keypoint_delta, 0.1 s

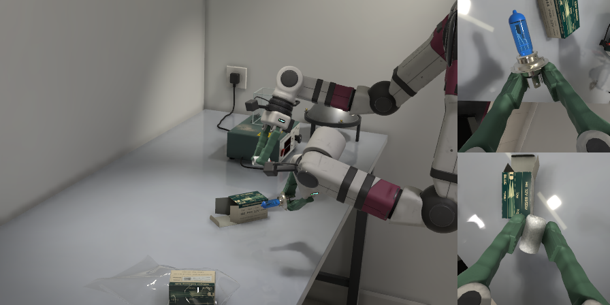R 94 519 1400, -33 89 -31, -27 23 94, 23. L 156 536 1201, -19 78 60, -29 -63 72, 20. Camera 650, 1 34 94, 100 -3 0

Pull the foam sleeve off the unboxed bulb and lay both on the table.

R499537517503511524500500516 L497522487509525472502497499
